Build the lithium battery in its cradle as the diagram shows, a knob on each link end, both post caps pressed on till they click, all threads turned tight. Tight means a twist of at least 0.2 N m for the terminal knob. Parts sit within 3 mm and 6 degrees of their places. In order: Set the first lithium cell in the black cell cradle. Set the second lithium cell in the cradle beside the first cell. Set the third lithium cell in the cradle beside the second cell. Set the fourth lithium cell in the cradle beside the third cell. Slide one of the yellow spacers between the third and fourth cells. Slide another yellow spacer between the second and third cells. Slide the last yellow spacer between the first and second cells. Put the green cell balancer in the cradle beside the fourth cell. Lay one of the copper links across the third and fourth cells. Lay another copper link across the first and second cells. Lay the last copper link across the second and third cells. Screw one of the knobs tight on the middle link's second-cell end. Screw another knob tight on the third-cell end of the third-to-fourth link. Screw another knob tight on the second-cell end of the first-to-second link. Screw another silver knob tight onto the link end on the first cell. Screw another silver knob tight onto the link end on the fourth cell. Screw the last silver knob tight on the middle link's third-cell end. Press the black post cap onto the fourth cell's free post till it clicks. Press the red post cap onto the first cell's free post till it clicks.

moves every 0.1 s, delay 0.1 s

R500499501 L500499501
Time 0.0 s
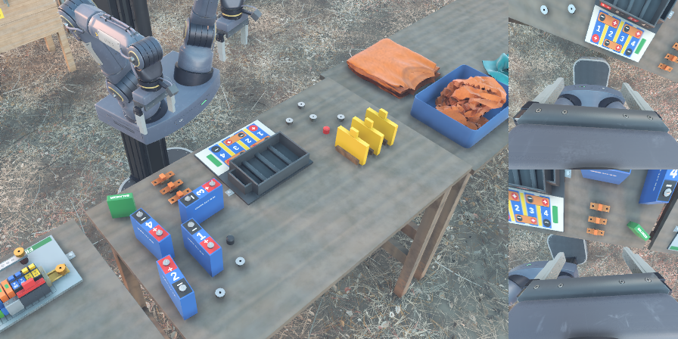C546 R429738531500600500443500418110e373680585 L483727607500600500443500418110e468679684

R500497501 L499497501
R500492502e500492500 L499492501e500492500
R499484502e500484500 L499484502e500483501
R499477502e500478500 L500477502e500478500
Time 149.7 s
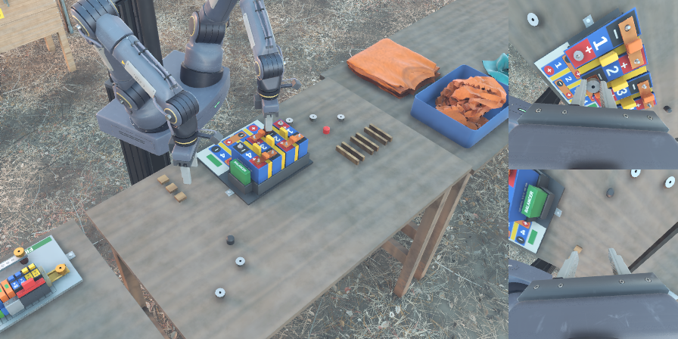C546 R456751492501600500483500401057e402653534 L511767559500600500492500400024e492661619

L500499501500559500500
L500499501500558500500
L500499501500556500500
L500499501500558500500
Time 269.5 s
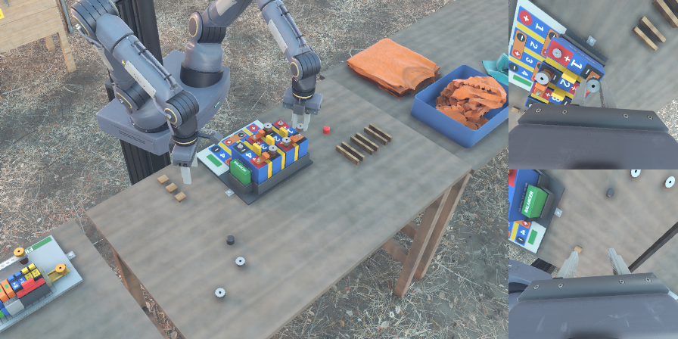C546 R456751492501600500483500401057e402653534 L536762551500600500594500466024e501670614

L499506501
L500504501
L500504501
L500504502
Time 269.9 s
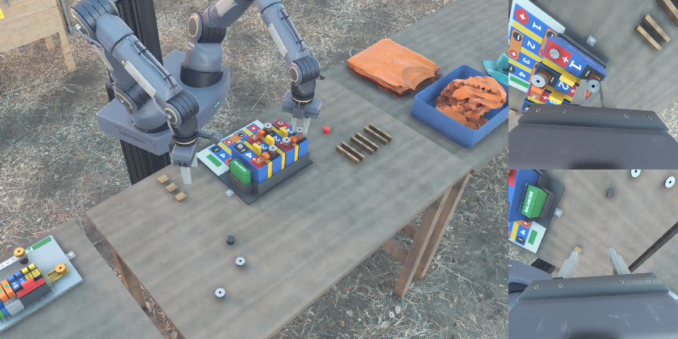C546 R456751492501600500483500401057e402653534 L536765551500600500594500466024e501671612

L499504502
L499503501
hold
hold
L499500501500523500500
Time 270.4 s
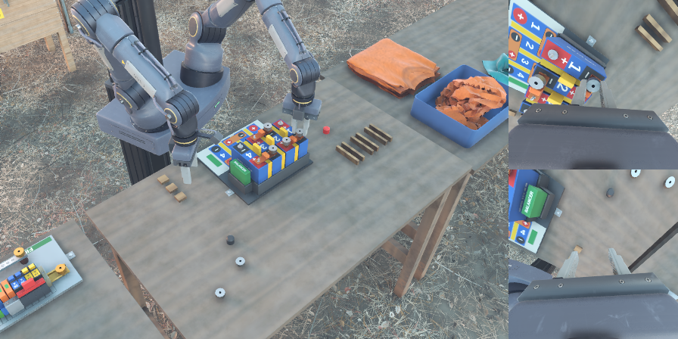C546 R456751492501600500483500401057e402653534 L536767551500600500594500466024e502672612

L499500501500546500500
L499500501500557500500
L499500501500558500500
L500500501500558500500e517508510
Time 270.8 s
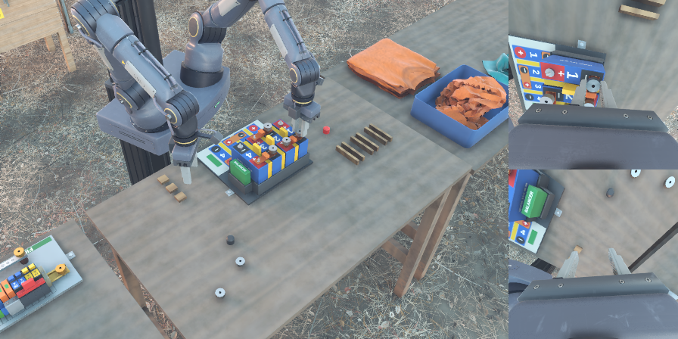C546 R456751492501600500483500401057e402653534 L536767551500600500564500423024e505673614

L500500500500558500500
L500500500500557500500
L500500500500558500500
L500500500500557501500
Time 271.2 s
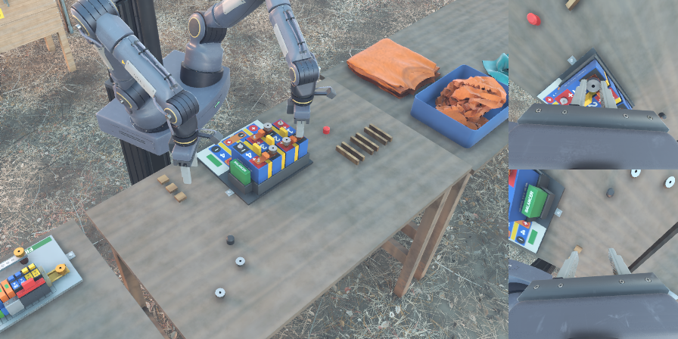C546 R456751492501600500483500401057e402653534 L536767552501600500475500403024e512676619

L500500500500557500500
L499500500500559500500
L499500499500559500500
L499500499500558500500e514512507
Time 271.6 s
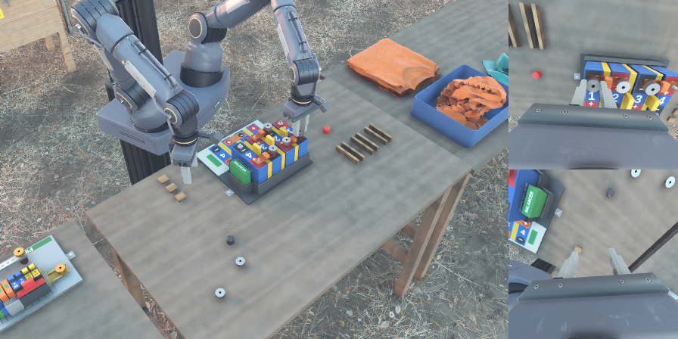C546 R456751492501600500483500401057e402653534 L536767552500600500417500445024e516678621

L499500499500558500500
L499500499499557500500
L499500499499558500500
L499500499500557501500
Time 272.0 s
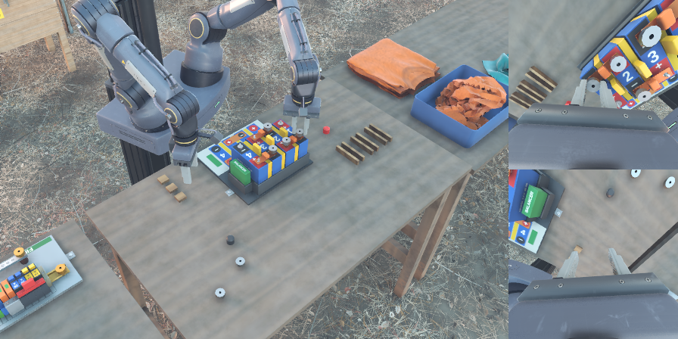C546 R456751492501600500483500401057e402653534 L536767552501600501403500525024e521682624

L499500499500557501500
L498500500499558500500
L498500500499558500500e511514506
L498500500500559501500
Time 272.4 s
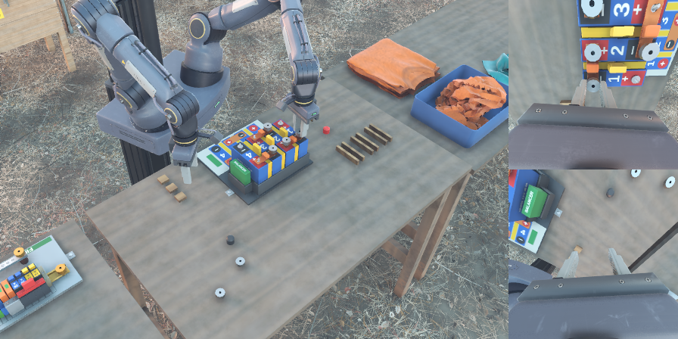C546 R456751492501600500483500401057e402653534 L537767552501600500453500588024e524686626

L498500500500558501500
L498500500500558500500
L498500500500557500500
L498500500500546501500
